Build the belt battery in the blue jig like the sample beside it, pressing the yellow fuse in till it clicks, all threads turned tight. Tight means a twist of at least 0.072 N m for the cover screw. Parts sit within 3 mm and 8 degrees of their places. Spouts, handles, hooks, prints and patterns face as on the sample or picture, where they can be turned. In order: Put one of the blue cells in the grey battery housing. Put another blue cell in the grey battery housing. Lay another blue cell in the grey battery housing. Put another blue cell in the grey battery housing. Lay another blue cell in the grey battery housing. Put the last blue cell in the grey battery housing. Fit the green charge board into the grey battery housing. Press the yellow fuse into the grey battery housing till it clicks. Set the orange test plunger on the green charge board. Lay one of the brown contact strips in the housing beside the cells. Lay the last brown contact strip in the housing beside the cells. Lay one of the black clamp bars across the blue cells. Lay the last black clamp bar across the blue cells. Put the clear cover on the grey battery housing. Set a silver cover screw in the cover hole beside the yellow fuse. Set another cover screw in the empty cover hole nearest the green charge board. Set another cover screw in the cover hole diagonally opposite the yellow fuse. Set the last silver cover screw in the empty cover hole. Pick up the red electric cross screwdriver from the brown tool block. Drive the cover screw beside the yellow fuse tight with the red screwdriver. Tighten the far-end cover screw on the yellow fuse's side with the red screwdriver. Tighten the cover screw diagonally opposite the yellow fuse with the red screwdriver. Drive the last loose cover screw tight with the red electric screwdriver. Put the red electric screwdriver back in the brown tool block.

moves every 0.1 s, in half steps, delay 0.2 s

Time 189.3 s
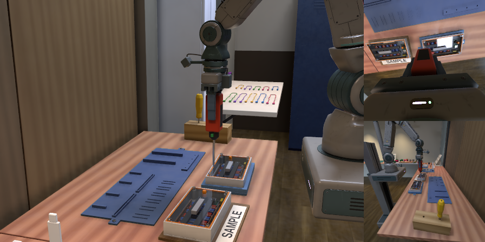C514 R522563521500600500536500593042e580447488

R500498500
hold
hold
R500504500
R500512500
R500516500
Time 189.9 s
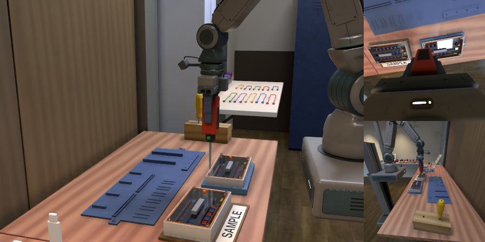C514 R522564522499600501536500593042e579447488

R502516499
R503516501
R500516500
R500516500
hold
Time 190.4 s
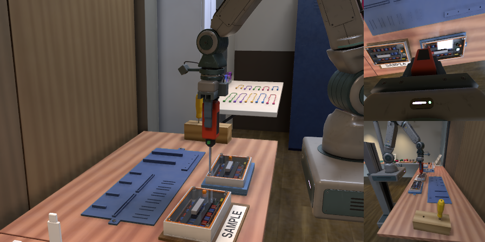C514 R522567522499600501536500593042e576448488

hold
R500518500
hold
hold
hold
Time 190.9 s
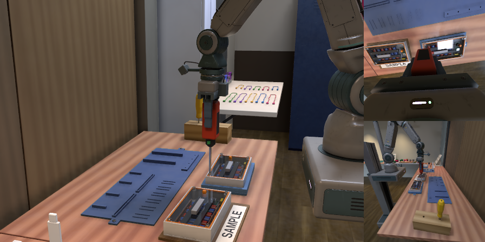C514 R522567522499600500536500593042e576448488

hold
hold
hold
hold
R500518500
